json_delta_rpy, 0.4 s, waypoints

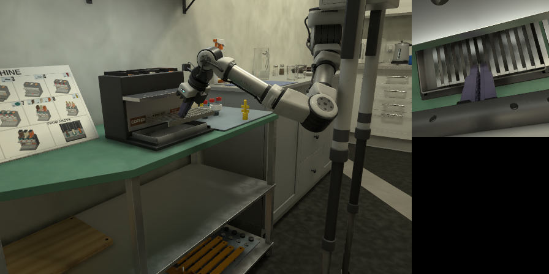R 579 407 896, 57 0 -82, 0 -100 1, 3. Base. Camera -147 1172 1103, 61 -74 -27, -78 -63 -3

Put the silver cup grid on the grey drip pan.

{"arm": {"position": {"x": 0.6, "y": 39.0, "z": -5.0}, "rotation": {"roll": -0.2, "pitch": -0.2, "yaw": 0.0}, "grip": 0.00}, "base": {"forward": 0.1, "left": -0.4, "turn_left": 0.0}}
